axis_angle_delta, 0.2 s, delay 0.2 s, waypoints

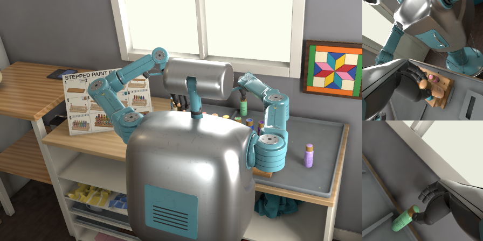R 777 51 127, 32 11 -94, 88 32 34, 39, tips 15 20 125, 24 74 125, 6 74 126. L 413 207 241, 10 1 -99, 44 90 5, 21, tips 15 -29 124, 24 -66 125, 7 -65 125. Base. Camera -887 -479 1082, 75 40 -53, 41 -91 -10

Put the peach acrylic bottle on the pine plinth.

right position: 0.0 0.0 0.1; rotation: -0.46 0.82 0.34 0.7; thumb: 0.0 0.0 0.0
left position: -3.2 -9.3 0.1; rotation: -0.77 -0.17 -0.61 0.5; gripper: 0.7; thumb: 0.0 -1.0 -0.3; index: -0.1 0.5 -0.1; middle: 0.0 0.4 -0.2
